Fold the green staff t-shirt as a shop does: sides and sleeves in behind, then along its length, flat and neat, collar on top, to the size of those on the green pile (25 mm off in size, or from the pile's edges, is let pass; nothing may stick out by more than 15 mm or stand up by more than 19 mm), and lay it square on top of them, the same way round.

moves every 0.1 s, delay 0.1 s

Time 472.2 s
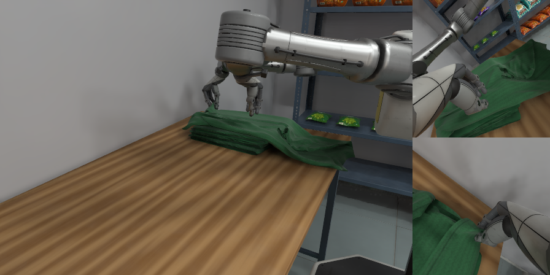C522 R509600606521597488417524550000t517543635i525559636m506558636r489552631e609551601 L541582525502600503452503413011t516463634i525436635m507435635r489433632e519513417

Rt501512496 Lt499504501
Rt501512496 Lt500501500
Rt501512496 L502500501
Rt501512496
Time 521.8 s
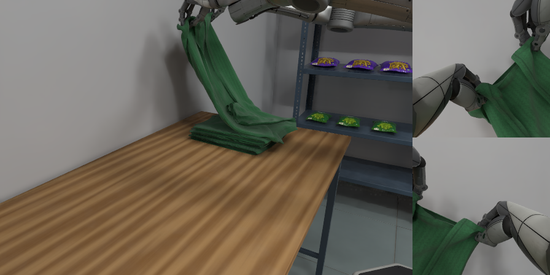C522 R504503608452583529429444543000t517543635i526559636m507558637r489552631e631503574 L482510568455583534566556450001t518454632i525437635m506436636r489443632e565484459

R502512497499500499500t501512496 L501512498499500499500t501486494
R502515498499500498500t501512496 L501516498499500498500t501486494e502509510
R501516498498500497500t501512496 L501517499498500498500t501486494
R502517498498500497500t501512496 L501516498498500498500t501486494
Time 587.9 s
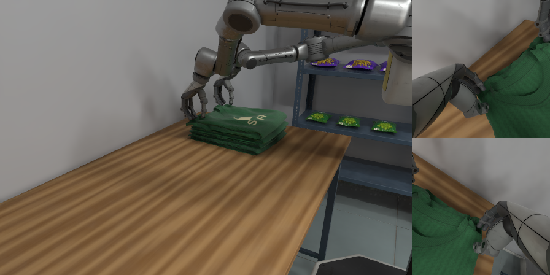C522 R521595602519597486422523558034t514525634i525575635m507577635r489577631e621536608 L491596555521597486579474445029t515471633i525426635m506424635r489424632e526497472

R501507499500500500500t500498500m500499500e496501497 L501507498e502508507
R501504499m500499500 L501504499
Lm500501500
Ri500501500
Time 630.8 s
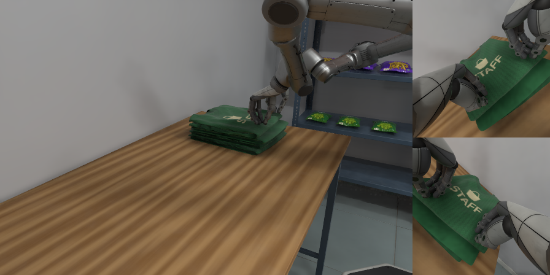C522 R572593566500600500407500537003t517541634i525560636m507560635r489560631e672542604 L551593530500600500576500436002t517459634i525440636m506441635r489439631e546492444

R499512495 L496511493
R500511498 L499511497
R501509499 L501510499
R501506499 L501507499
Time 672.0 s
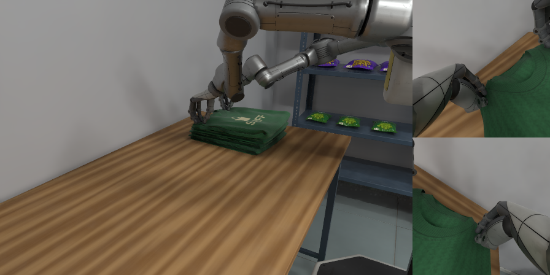C522 R522599598493600505420492560002t517541634i524559635m506559635r489554631e630539612 L495600553493600505582509443004t517460634i524439635m506439635r489438632e523500463

hold
R500500500 Lt500498500i500501500m500501500r500503500
R499500500 L499500500t500493498i500504498m500502499r500506500
R498500501 L498500501t501489497i499506498m500504499
R497500501 L497500502t501490497r500504500
R497500501 L496500502t500495498
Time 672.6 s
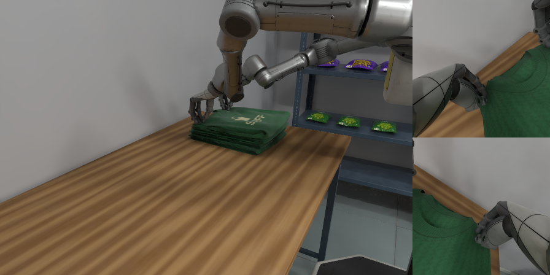C522 R522599598493600505420492560002t517541634i524559635m506559635r489554631e629539611 L494600553493600505582509443000t518455633i524443634m506441634r489443632e523500463

R496500502 L496500502t500497499i500502500
R496500502 L497500501t499500500i500501500m500499500r500501500
R497500502 L497499501t499501501m500499501
R498500501 L498500501t499502501
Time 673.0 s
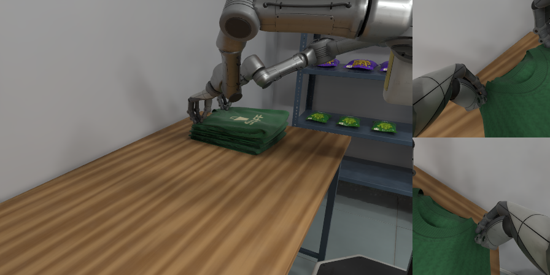C522 R520599599493600505420492560003t517540634i524559635m506559635r489554631e628539611 L492600554493600505582509443000t518454633i524442635m506443634r489445632e523501464

L499500501i500499500
Lr500501500
R500500500 Lt500501500
L500500499
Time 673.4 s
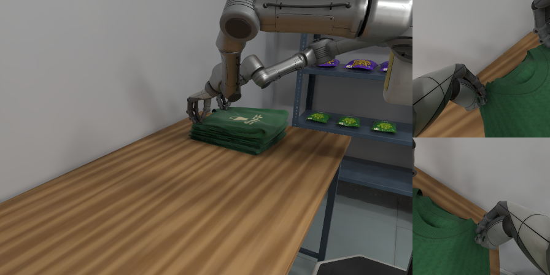C522 R519599599493600505420492560003t517540634i524559635m506559635r489554631e628539611 L492600555493600505582509443000t517457634i524442635m506442635r489446632e523501464

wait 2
R500498500 L500498499t500501500
R501496500 L500495499
R501492500500499500500 L501492499e502493505
R501489499 L501490499500500499500e502491504
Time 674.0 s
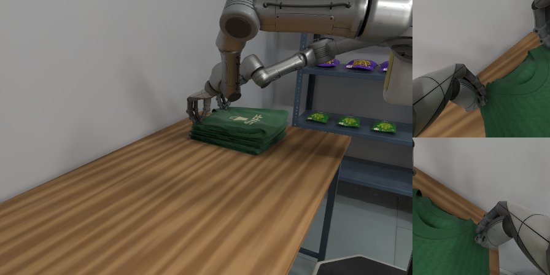C522 R519599599493600505420492560002t517541634i524559635m506559635r489554631e628539611 L491599555493600505582509443000t517458634i524442635m506442635r489446632e523500464

R501486498500499499500 L502487499
R501486498499498499500t500499500i500502500m500502500r500507500 L502485499499500499500
R502486498498498498500e498487503 L502485498498500498500t500502501i501498501m500497501r500493500
R503486499498498497500 L503485498498500497500
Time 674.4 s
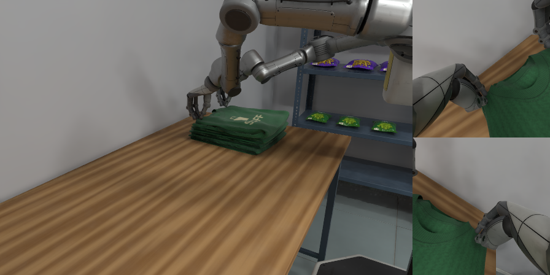C522 R519594599494600504419493558002t517541634i524560635m506559635r489556631e628536612 L492595554494600505582508443000t517458634i524442635m506442635r489446632e524495464

R503486500498497496500 L504486498497500496500m500498500r500494500
R504487499497496495500 L504486498496500495500i500499500e504488506
R504488499497496495500 L505487498496500495500e503491504
R504489499497497495500 L505489497497500495500e503492504
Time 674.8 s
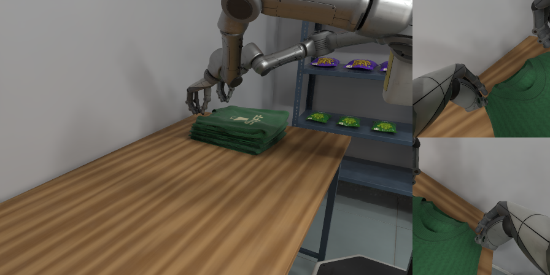C522 R521589599499600501417499555004t517540634i524561635m506561635r489561631e628530614 L493589554499600501582501443004t517460635i525440635m506440635r489439632e525489465

R504492499497497496500 L505492497497500496500e503494505
R503493499498498497500 L504494498498500497500e503495506
Le502498505
hold
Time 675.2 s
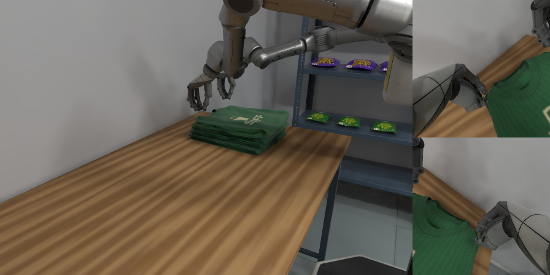C522 R522586599505600497414506551004t517540634i524561635m506561635r489561631e627526614 L495586553505600497582494443004t517460635i525439635m506440635r489439632e526485465

L501499498
hold
L501499499
R502499501499500499500 L503499501
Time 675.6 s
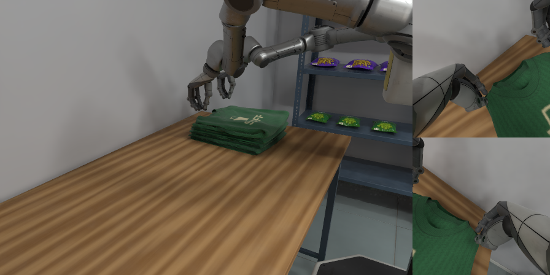C522 R522586599506600497414506551004t517540634i524561635m506561635r489561631e627525614 L495586553506600497582493443004t517460635i525439635m506440635r489439632e526484465

R504498505 L504500504500499501500
R506498509499500498500 L507500507
R508498511499500497500 L509501510501499501500
R509497514498500496500 L511501512501499502500
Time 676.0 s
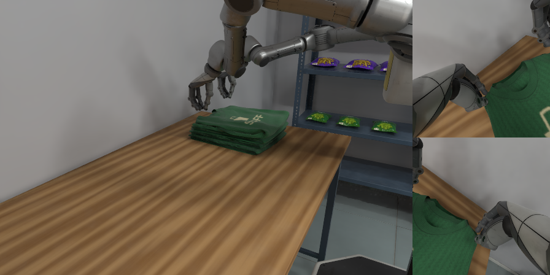C522 R523585601507600495415509551004t517540634i524561635m506561635r489561631e628525615 L496586555505600497582494444004t517460635i525439635m506440635r489439632e527485467

R509497515497500496500 L511502513501499502500
R509497515497500496500 L512502514502499502500
R509497515498500496500 L511503514502499503500t500499500i500501500
R509497515498500496500 L511503514502499503500e506508516
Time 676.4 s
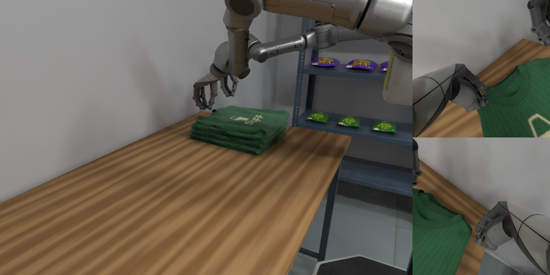C522 R527585607513599492415515551004t517540634i524561635m506561635r489561631e630523617 L500587561503600498583497445004t517460635i525439635m506440635r489439632e528487471

R509497515498500495500 L511504514502499503500
R509497515497500495500 L512504516502499503500
R508497515497500494500 L512505517502498503500m500501500r500501500
R508497516497500494500 L512506516502498503500
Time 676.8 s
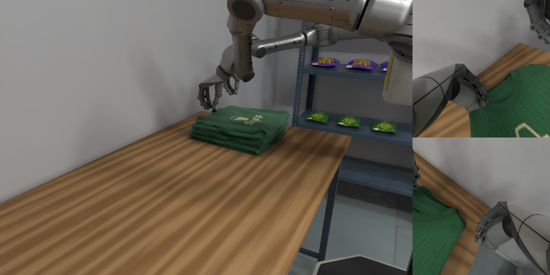C522 R531584614520597488416523550004t517540634i524561635m506561635r489561631e632520618 L505589568498600501584502446003t517459635i525440635m506440635r489439632e530490477

R508497515497500494500 L512506515503498504500
R507498513497500495500e494495497 L510507513
R506498509498500497500e493495498 L508508510502499503500
R503498505499500498500 L506511506
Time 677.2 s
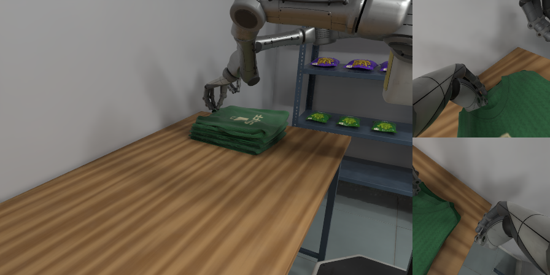C522 R534584620528595483419532548004t517540634i524561635m506561635r489561631e631518618 L509592575494600504586507449003t517459635i525440635m506440635r489440632e533496483

R502498502 L503513502
L501513500e503513506
L501514499e503514506
L501511499e503513506
